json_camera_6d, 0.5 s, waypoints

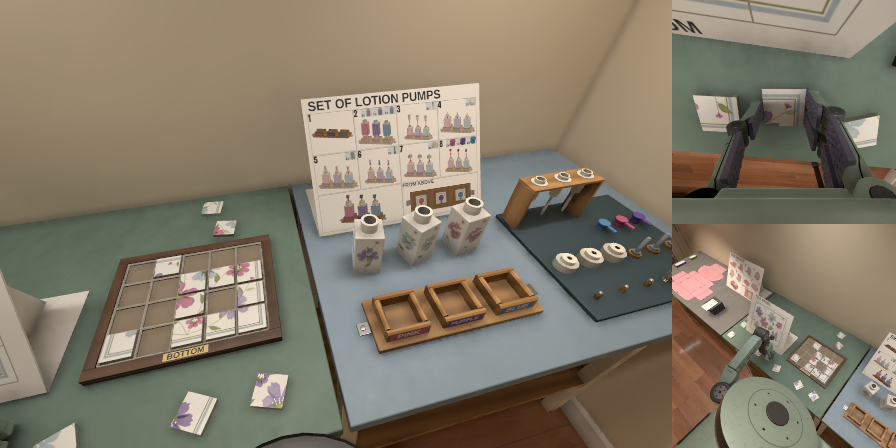R -481 292 406, 1 73 68, 94 -24 26, 47. Base. Camera 513, 0 -74 -68
{"arm": {"position": [-0.481, 0.292, 0.406], "rotation": [-0.354, -0.633, 0.688, 0.935, -0.244, 0.256], "gripper": 0.047}, "base": [0.000, 0.000, 0.000]}

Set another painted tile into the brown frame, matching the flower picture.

{"arm": {"position": [-0.426, 0.240, 0.404], "rotation": [-0.547, -0.563, 0.620, 0.837, -0.371, 0.401], "gripper": 0.044}, "base": [0.000, 0.000, 0.000]}
